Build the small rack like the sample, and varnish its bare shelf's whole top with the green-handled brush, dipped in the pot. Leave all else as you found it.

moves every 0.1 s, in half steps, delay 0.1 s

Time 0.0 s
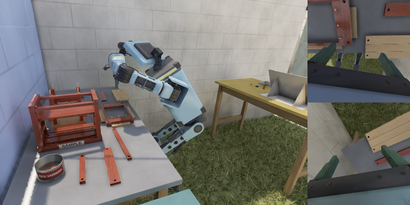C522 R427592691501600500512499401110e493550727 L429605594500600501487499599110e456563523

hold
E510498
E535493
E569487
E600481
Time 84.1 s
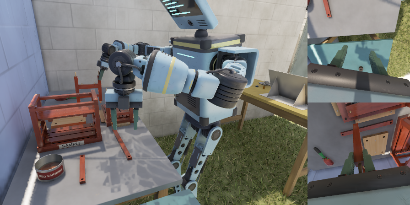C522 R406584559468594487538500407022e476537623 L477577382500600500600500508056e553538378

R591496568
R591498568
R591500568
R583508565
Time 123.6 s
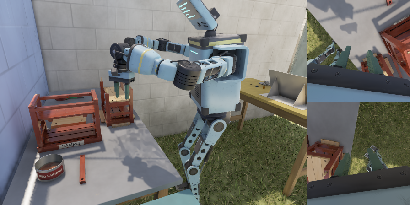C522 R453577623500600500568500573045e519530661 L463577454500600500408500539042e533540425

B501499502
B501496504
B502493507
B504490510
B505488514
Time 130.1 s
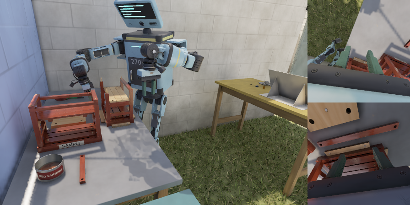C522 R395619545524597510462500593070e362553614 L495577469500600500416500445042e557540511

hold
hold
hold
R498526497e504506495
R496554493e510518490
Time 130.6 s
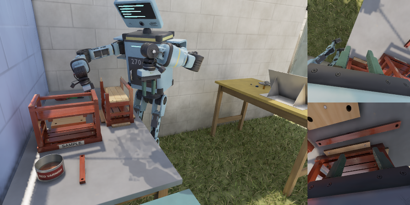C522 R396619546524597510462500592070e363553613 L495577469500600500416500445042e557540511

R497572495e515532489
R500572496e516536491
R499564498e515530494
R500548500
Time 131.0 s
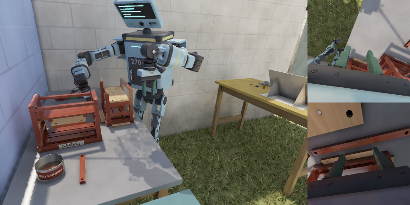C522 R395633544524596510462500592070e365559611 L495577469500600500416500445042e557540511

R500524500
hold
hold
R500500500
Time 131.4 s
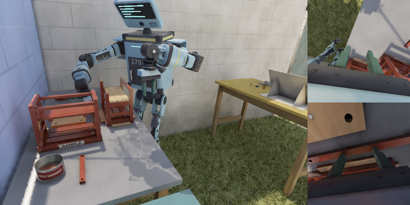C522 R396639544524597510462500592070e367562610 L495577469500600500416500445042e557540511

hold
R500504500
R500506500
R500506500
R500506500
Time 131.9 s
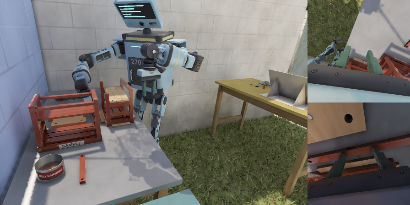C522 R395640544524597510462500592070e367562610 L495577469500600500416500445042e557540511

R500506500
R499506503
R495506515
R488506528
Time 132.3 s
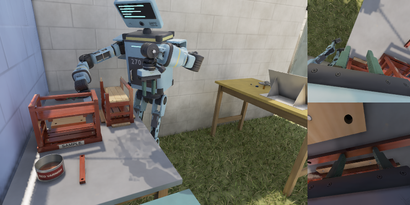C522 R395641544524597510462500592069e368563610 L495577469500600500416500445042e557540511

R486506536
R485506539
R484506537
R486506536
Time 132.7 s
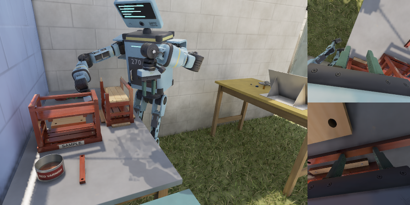C522 R393641551524597510462500592069e364562616 L495577469500600500416500445042e557540511

R487506538
R485504539500502500500
R484506537
R486506536
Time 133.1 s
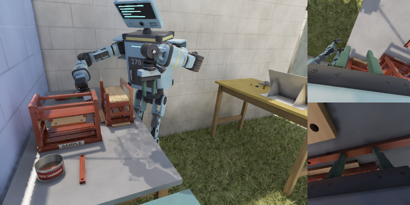C522 R390641558524597510463500593069e360562623 L495577469500600500416500445042e557540511

R486504536
R486504536
R486506536
R487506538
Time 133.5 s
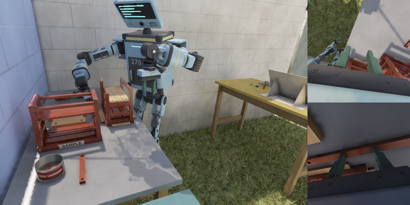C522 R387641565524597510463500593070e357561630 L495577469500600500416500445042e557540511

R487506538
R486506536
R487506533
R489506529
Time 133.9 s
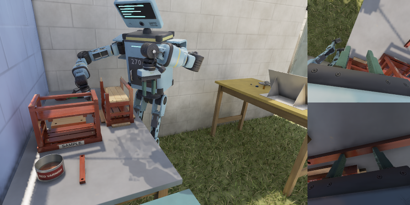C522 R384641573524597510463500593070e354560637 L495577469500600500416500445042e557540511

R493506520
hold
hold
hold
R499480503500502500500
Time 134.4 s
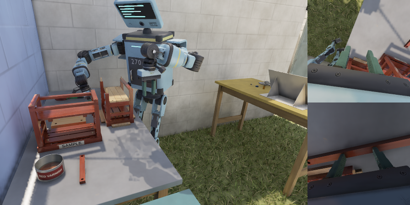C522 R383641576524597510463500593069e354559640 L495577469500600500417500445042e557540511

R499456503500508500500
R499440498498528501500
R499444498498550501479
R499452498500562500500
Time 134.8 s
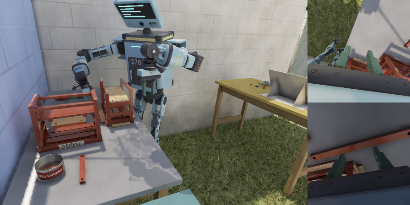C522 R383633576525597507472500596070e352556644 L495577469500600500416500445042e557540511

R498458497499566498500e492476535
R497460499499566498500
R497460499500566500500
R496462498502566499500
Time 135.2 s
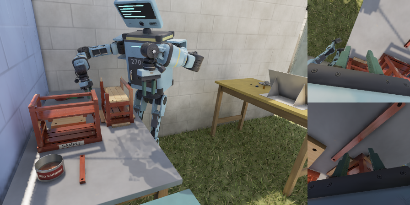C522 R383623576525597494520501598049e350551652 L495577469500600500416500445042e557540511

R496462498499566498500
R496462498500566500500
R497464499500564500500
R497474499499564498500
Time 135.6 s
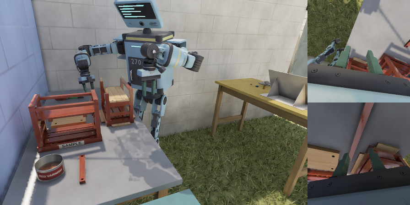C522 R382615575519597483564501577049e350548658 L495577469500600500416500445042e557540511

R496490500499562498500e500490512
R496524500500546500500
R496554500500528500500
R498560501502514499500
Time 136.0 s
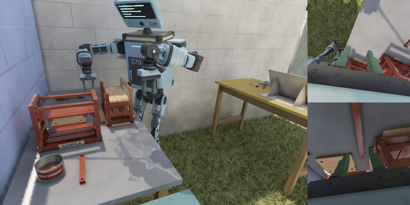C522 R381613575510596476590501543049e350547660 L495577469500600500416500445042e557540511

R500544500
R500522500
hold
R500500500
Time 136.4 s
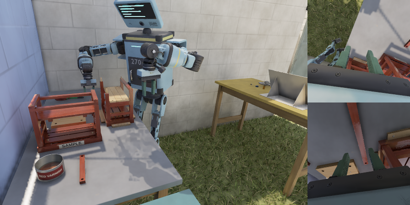C522 R381623575509597476593500537049e350551659 L495577469500600500416500445042e557540511

hold
R500504500
R504520502
R506536506
R507550508
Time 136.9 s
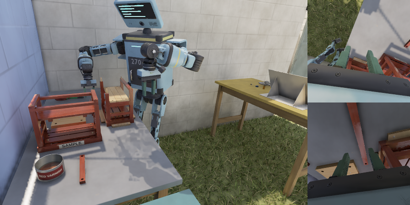C522 R381624575509597476593501537049e350552659 L495577469500600500416500445042e557540511

R506556506
R505558504499498498500
R501554502
R501546502500500500500
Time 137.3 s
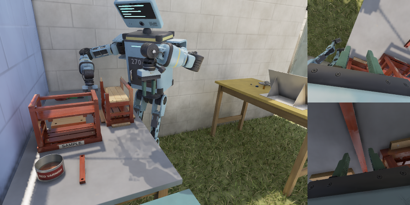C522 R383636577510597476593500538049e351556658 L495577469500600500417500445042e557540511

R501534502
R500518500
hold
hold
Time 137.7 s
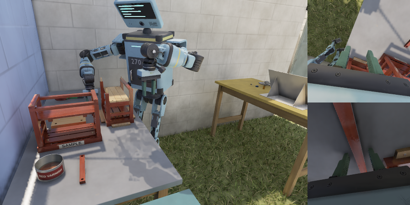C522 R383644577510597476593500538049e352560656 L495577469500600500416500445042e557540511

R500500500500500500460
R500500500500500500460
R500500500500500500460
R500500500500500500465
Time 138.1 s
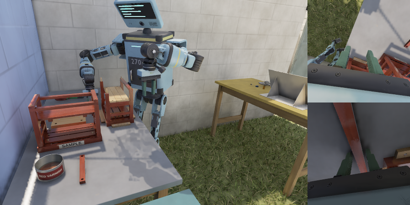C522 R383644577510597476593500538028e352560656 L495577469500600500416500445042e557540511

hold
hold
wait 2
R500474500e494482501
R500446500
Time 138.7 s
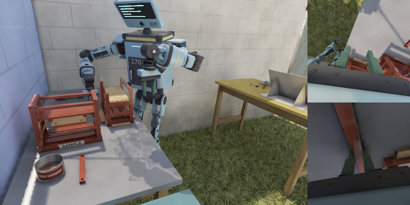C522 R383643577510597476593500538021e352560656 L495577469500600500416500445042e557540511

R499420498
R502402499
R500394500
R501394497
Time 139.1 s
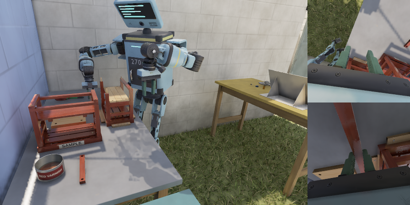C522 R383625577510597476593500538021e350553659 L495577469500600500417500445042e557540511

R501394495
R505392493
R508394491e496462493
R512396489e496462486
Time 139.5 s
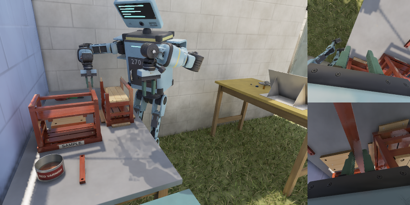C522 R383602576510597476593500538021e349545661 L495577469500600500417500445042e557540511

R514396485e498464476
R521404476501500497500
R542432453
R563464433
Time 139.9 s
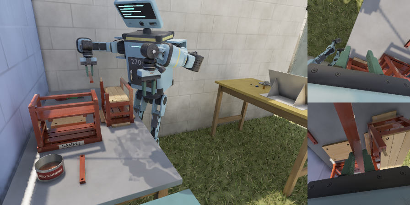C522 R387580572510597476593500538021e349538656 L495577469500600500416500445042e557540511

R571482424
R572484421e524486394
R573486423e532484396
R574486425e537486400
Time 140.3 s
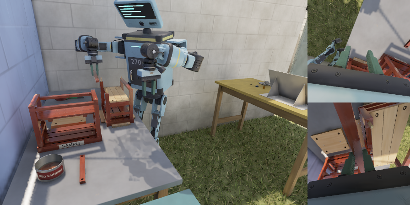C522 R403576555510597477593500538021e352535633 L495577469500600500416500445042e557540511

R570492429
R561496434
R539512459
R516528484499502498500
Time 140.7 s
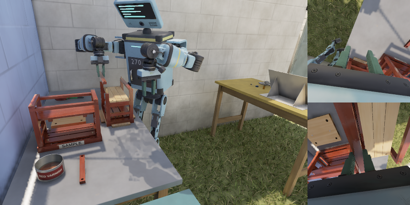C522 R417575541509597477592500538021e361533613 L495577469500600500417500445042e557540511

R503522498
R500508500500500500500
hold
R500500500
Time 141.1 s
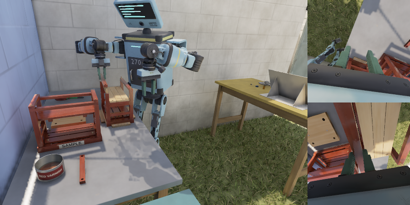C522 R418578540510597476593500537021e362535611 L495577469500600500416500445042e557540511

hold
R499500505
R501502509500498500500
R502502511
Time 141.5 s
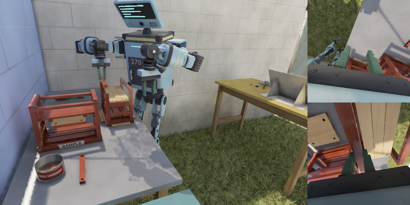C522 R418578540510597477593500537021e362535611 L495577469500600500416500445042e557540511

R501504509
R499506505
R499510503
R500512500
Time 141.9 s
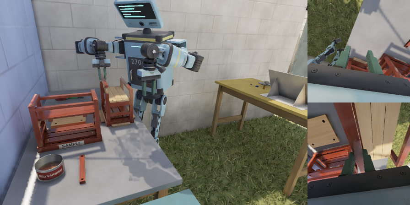C522 R418580542510597477592500538021e361536612 L495577469500600500416500445042e557540511

R500512500
R500510500
R500510500
R500512500
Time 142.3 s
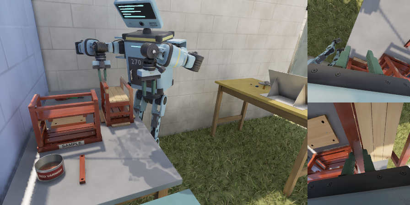C522 R418582542510597477592500538021e361537612 L495577469500600500416500445042e557540511

R500512500
R500510500
R500510500
R500512500
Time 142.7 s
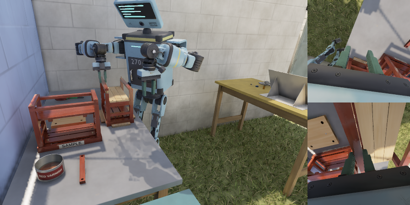C522 R418585542510597477592500538021e361538612 L495577469500600500416500445042e557540511

R500512500
R500510500
R500510500
R500512500
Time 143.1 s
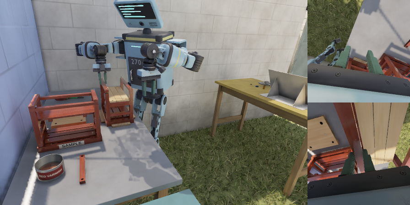C522 R418587542510597477592500538021e361540612 L495577469500600500416500445042e557540511

R500512500
R500510500
R500510500
R500512500e499500503
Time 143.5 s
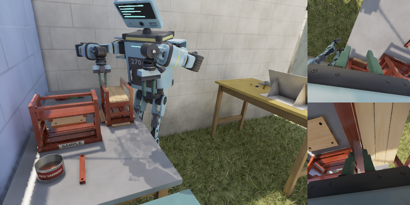C522 R418589542510597477592500538021e361541613 L495577469500600500416500445042e557540511

R500500500
hold
hold
hold
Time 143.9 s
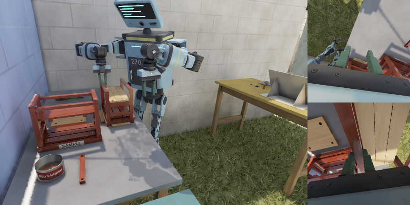C522 R418589542510597476592500538021e361540613 L495577469500600500416500445042e557540511

hold
hold
R500500500500500500521
hold
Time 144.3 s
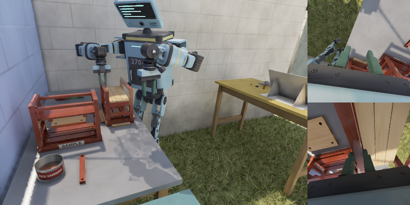C522 R418589542510597476592500538021e361540613 L495577469500600500416500445042e557540511

hold
hold
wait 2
R500474500
R494450501
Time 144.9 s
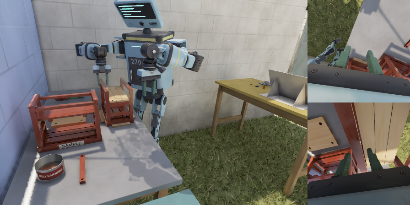C522 R418589542510597476592500538042e361540613 L495577469500600500416500445042e557540511

R468440505
R439450510500500500508
R416478514500502500500
R401508516
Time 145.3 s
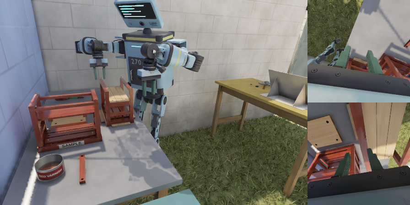C522 R411578543510597476592500538049e359536617 L495577469500600500417500445042e557540511

R398530515
R402542515501502502500
R405548516
R405550516
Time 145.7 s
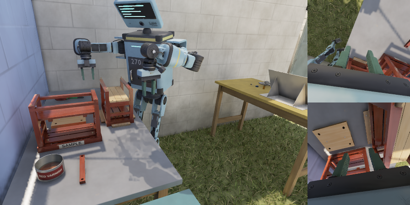C522 R390583546510597476593500537050e353539629 L495577469500600500416500445042e557540511

R405550516
R405550516500502500500e491512536
R407548515e494510529
R407548515499502503500e497514523
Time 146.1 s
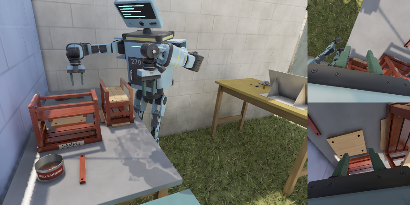C522 R370593549510597476593499536050e351543638 L495577469500600500416500445042e557540511

R410546515499502503500e499514519
R408552516e500516512
R405552516500502500500
R405550516
